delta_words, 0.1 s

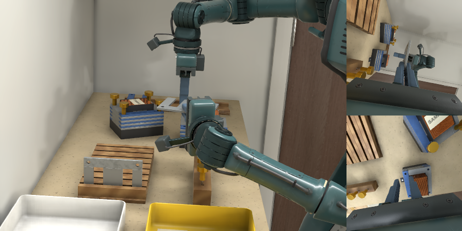R 46 422 1385, 0 100 -1, 1 1 100, 24. L 49 385 1176, -23 -1 97, -1 -100 -1, 5. Base. Camera 553, 2 32 95, 100 -5 0

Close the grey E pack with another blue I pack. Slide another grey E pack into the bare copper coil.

R left 1 up 30 near 23 ccw 9 L right 0 tipaway 0 close 5 B500500500
